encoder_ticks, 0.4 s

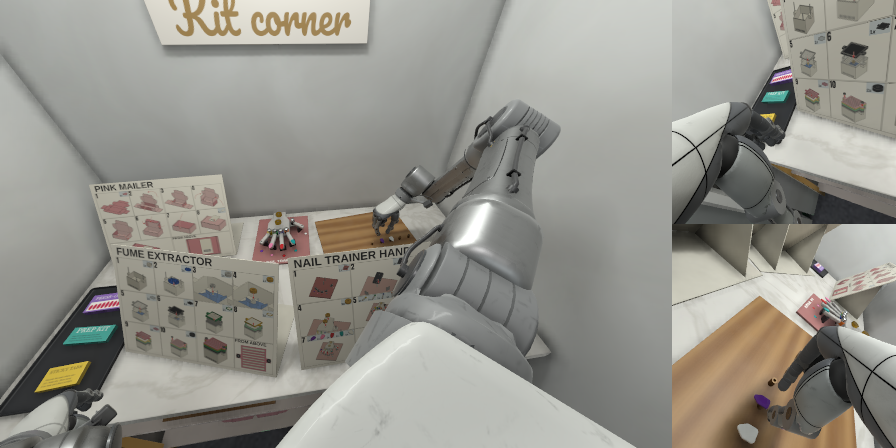R joints 14 103 -79 78 5 52 45, 340 -681 64, 0 0 -100, 60 80 0, 11, tips 15 32 134, 17 69 136, 6 47 80, -11 44 71. L joints 13 9 -33 138 -9 -114 34, 469 134 133, 0 0 -100, -100 0 0, 104, tips 9 10 133, 25 -112 135, 6 -113 135, -11 -113 131. Torso joints 794. Base. Head -53 41. Camera 104 -70 660, 45 -60 -66, -80 -61 0
2202,3222,1149,2940,2101,2636,2564,11,15,32,134,17,69,136,6,47,80,-11,44,71,2197,2151,1669,3621,1950,753,2433,104,9,10,133,25,-112,135,6,-113,135,-11,-113,131,794,0,0,2048,1449,2518

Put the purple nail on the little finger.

2188,3191,1148,2935,2115,2612,2544,11,16,32,134,17,70,136,6,47,80,-11,44,71,2196,2151,1669,3621,1950,753,2433,104,9,10,133,25,-112,135,6,-113,135,-11,-113,131,794,0,0,2048,1450,2518
